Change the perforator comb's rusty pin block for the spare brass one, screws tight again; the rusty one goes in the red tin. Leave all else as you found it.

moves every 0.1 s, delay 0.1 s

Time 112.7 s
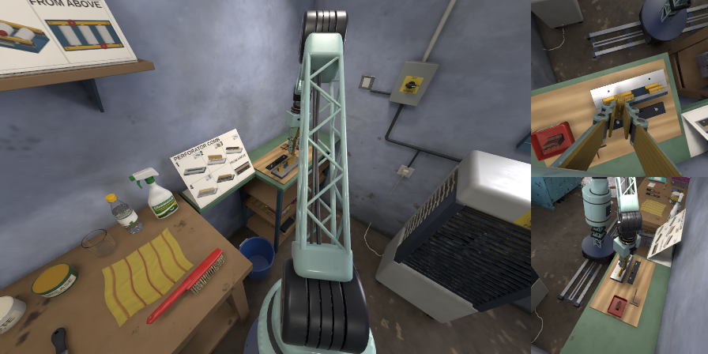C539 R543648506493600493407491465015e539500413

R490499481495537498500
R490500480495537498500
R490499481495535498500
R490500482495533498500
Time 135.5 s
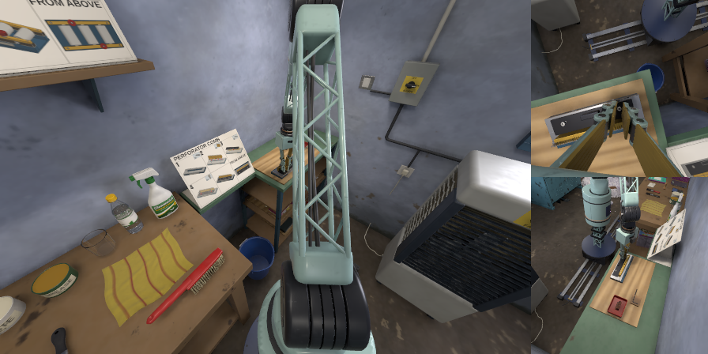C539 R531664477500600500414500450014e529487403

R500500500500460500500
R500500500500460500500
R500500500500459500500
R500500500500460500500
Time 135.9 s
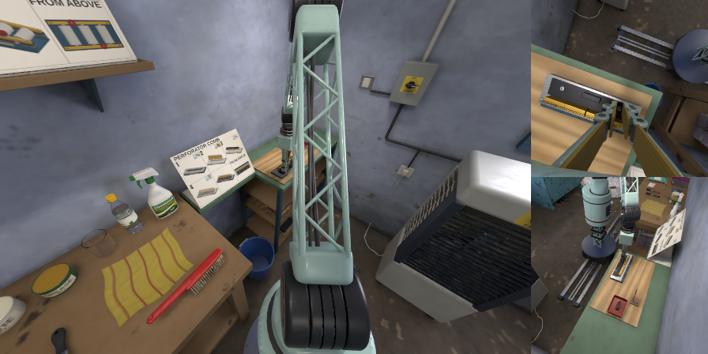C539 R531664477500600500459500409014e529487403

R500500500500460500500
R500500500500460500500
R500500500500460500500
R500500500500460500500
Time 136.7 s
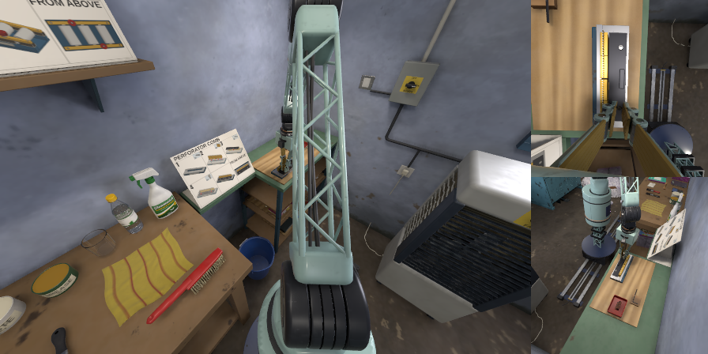C539 R531664477500600500573500431014e529487403

R500500500500464500500
R500500500500479500500
R500500500500493500500
hold
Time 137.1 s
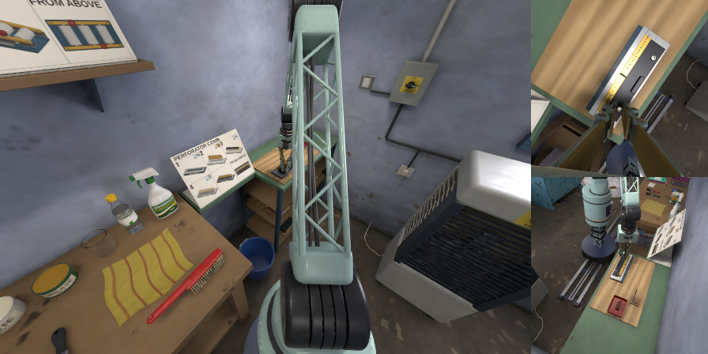C539 R531664477500600500597499474014e529487403

hold
R500500500500501500486
hold
hold
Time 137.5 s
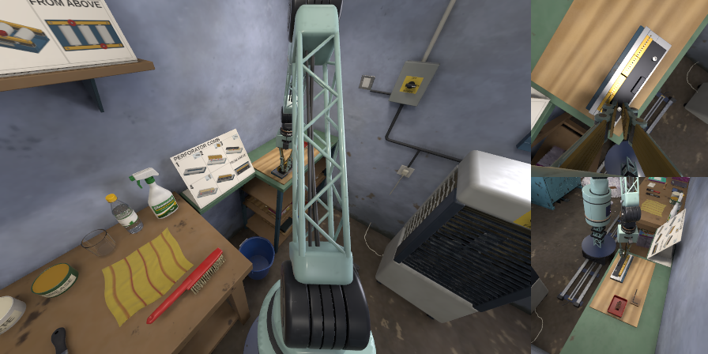C539 R531664477500600500597499475009e529487403

hold
R500500500500504500500
R500500500500518500500
R500500500500533500500
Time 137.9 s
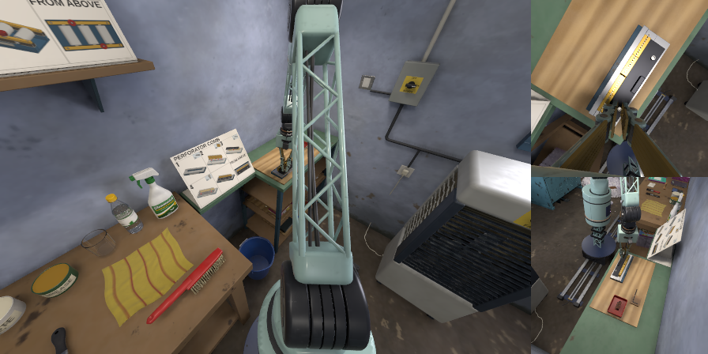C539 R531664477500600500595499469009e529487403

R500500500500540500500
R500500500500540500500
R500500500500540500500
R500500500500540500500
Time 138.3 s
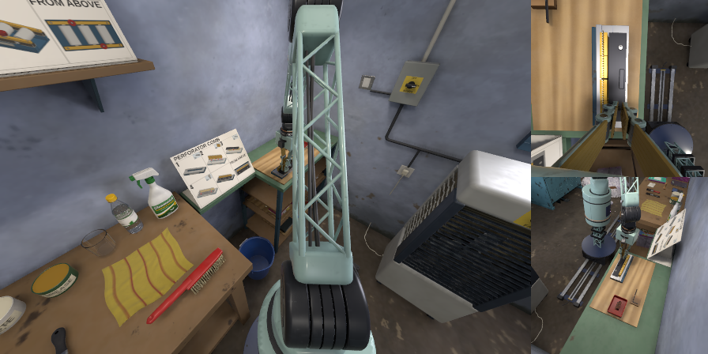C539 R531664477500600500561500421009e529487403

R500500500500540500500
R500500500500540500500
R500500500500540500500
R500500500500540499500
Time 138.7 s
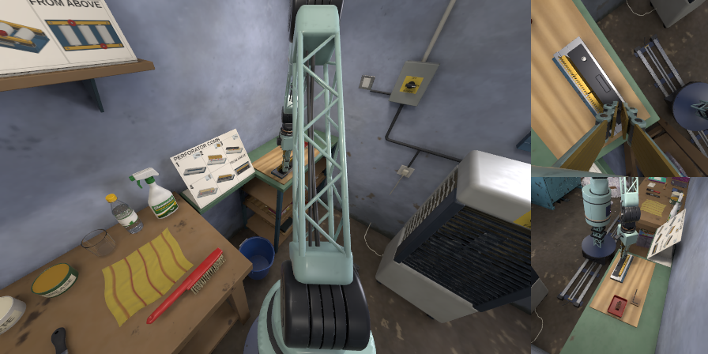C539 R531664477500600500504500400009e529487403

R500500500500540499500
R500500500500540500500
R500500500500540501500
R500500500500540501500
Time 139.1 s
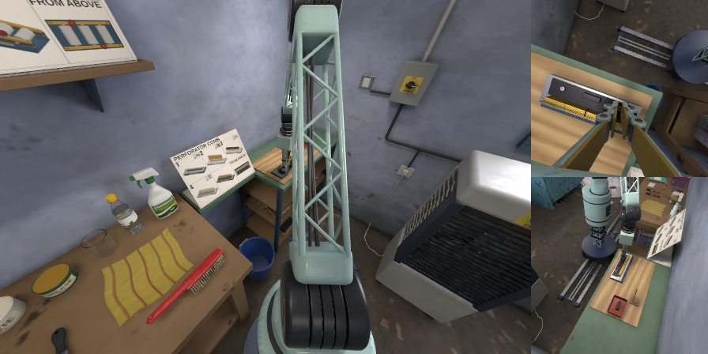C539 R531664477500600500445500416009e528487403

R500500500500540499500
R500500500500540499500
R500500500500540500500
R500500500500541501500
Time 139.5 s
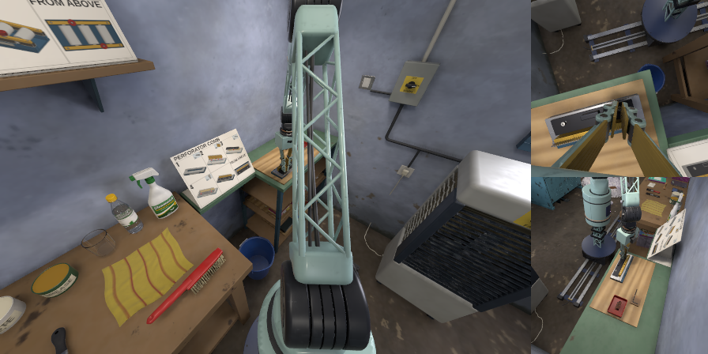C539 R531664477501600500407501463008e528487403

R500500500500541500500
R500499500500540500500
R500499500500540500500
R500499500500540500500
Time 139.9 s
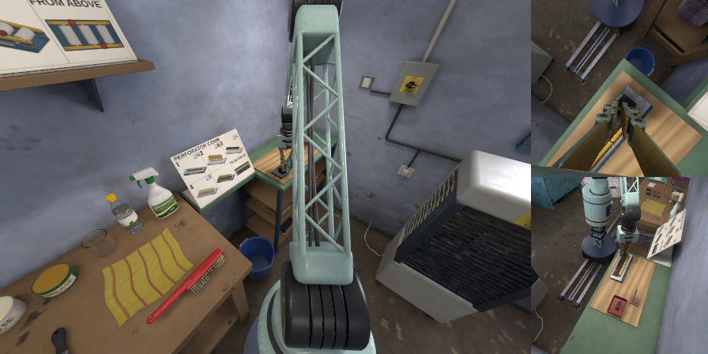C539 R531664477500600500403500525008e529487403

R500499500500540500500
R500499500501540500500
R500499500500540500500
R500499500500540500500
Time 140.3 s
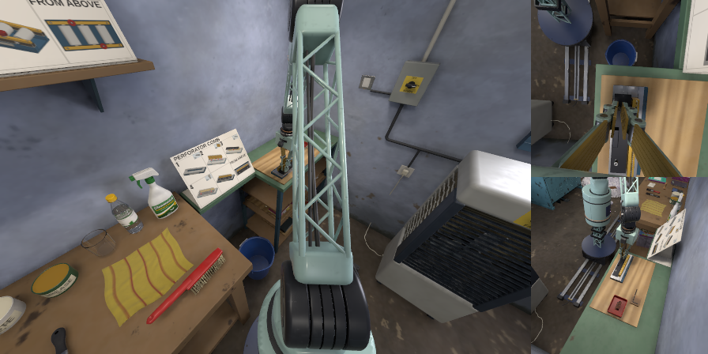C539 R531664477500600500435500576008e529487403

R500499500500540500500
R500499500500540500500
R500499500500540500500
R500499500500540500500
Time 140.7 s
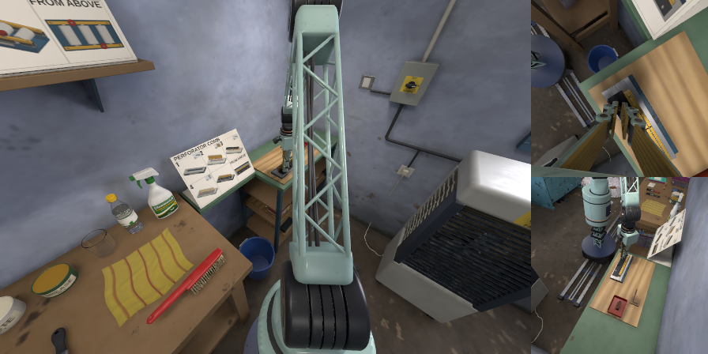C539 R531664477500600500491500600008e529487403

R500499500500540500500
R500499500500540500500
R500499500501540500500
R500499500500540500500
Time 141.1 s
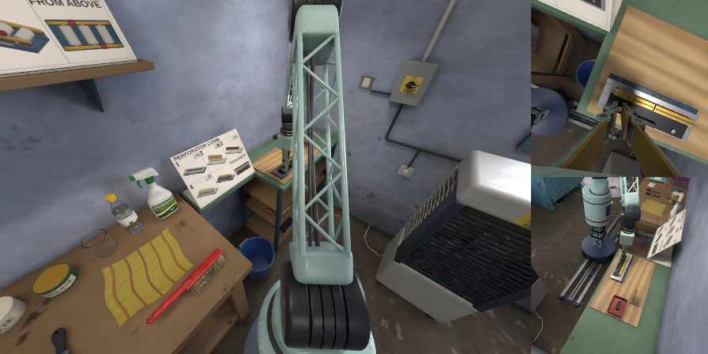C539 R531664477500600500551500586008e529487403

R500499500500540500500
R500499500500540500500
R500499500501540500500
R500499500500533500500
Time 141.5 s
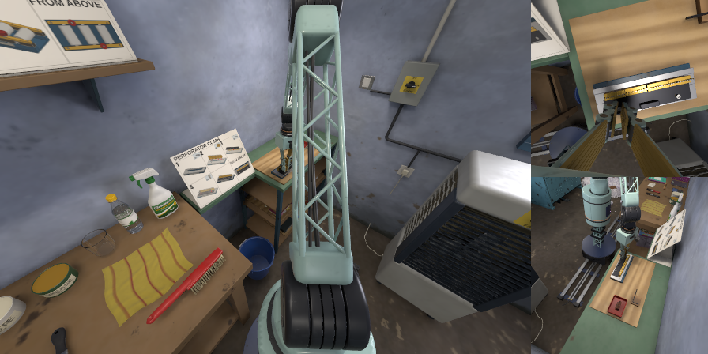C539 R531664477500600500591500541008e529487403

R500499500500516500500
R500499500500504500500
hold
hold
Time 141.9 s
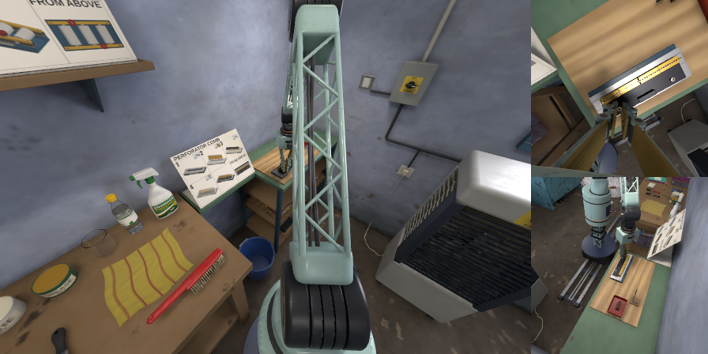C539 R531664477500600500598500519008e529487403

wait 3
R500498500
hold
hold
R500498500500500500510
R500498500500500500505
hold
hold
